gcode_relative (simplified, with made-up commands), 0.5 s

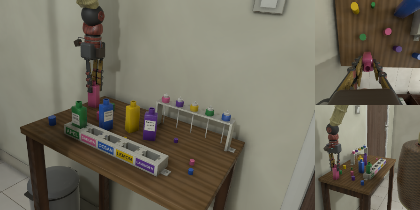R 612 216 88, 0 0 -100, -94 -34 0, 29. Base. Camera 110 -671 433, 65 66 -38, 73 -68 9

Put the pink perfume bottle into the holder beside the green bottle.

G91 G1 X-1.2 Y-0.1 Z0.6 A0.0 B0.0 C0.0 S19.1
